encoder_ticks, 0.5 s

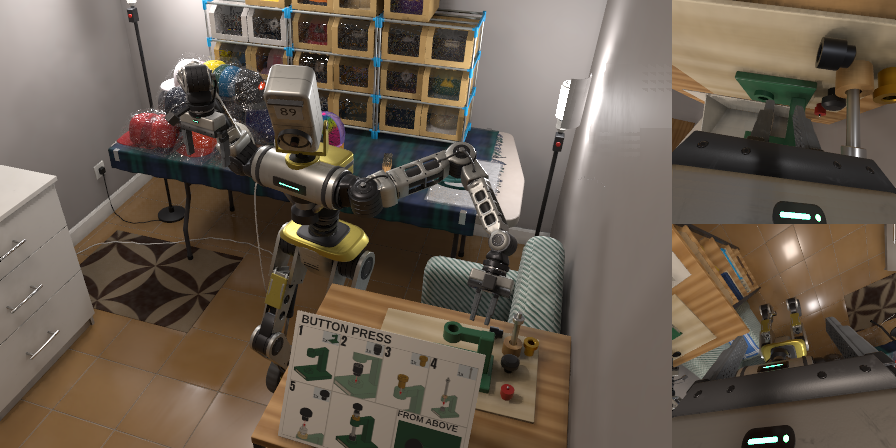R joints 163 16 -122 74 -24 109 -131, 328 -92 456, 0 0 -100, 0 -100 0, 110. L joints 72 145 -100 103 148 -40 109, 145 626 93, 71 6 -70, -9 100 0, 27. Torso joints 387. Base. Camera 1332 927 1221, -69 -43 -58, -53 85 0
3903,2228,661,2890,1775,3283,552,110,2864,3703,908,3221,3727,1599,3291,27,387,0,0,2048

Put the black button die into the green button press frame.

3903,2228,661,2889,1775,3284,552,110,2703,3589,1069,3095,3587,1321,3214,46,386,0,0,2048
